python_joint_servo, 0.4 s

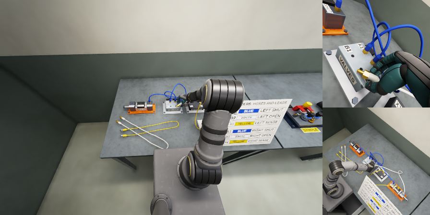R joints 5 25 -10 117 -105 -32 83, 489 -12 916, -6 14 -99, 93 37 0, 20, tips 13 23 104, 20 56 106, 6 55 105. Torso joints 581. Base. Camera 13 154 1544, 59 -3 -81, -6 -100 0
arm.servo_j([0.095, 0.442, -0.175, 2.049, -1.825, -0.556, 1.447])
arm.gripper.move(0.020)
arm.move_thumb(0.013, 0.023, 0.104)
arm.move_index(0.020, 0.056, 0.106)
arm.move_middle(0.006, 0.055, 0.105)
torso.move(0.581)
base.move(0.000, 0.000, 0.000)

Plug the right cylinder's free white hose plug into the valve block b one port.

arm.servo_j([0.099, 0.454, -0.178, 2.024, -1.859, -0.601, 1.443])
arm.gripper.move(0.007)
arm.move_thumb(0.013, 0.028, 0.104)
arm.move_index(0.020, 0.046, 0.106)
arm.move_middle(0.006, 0.049, 0.105)
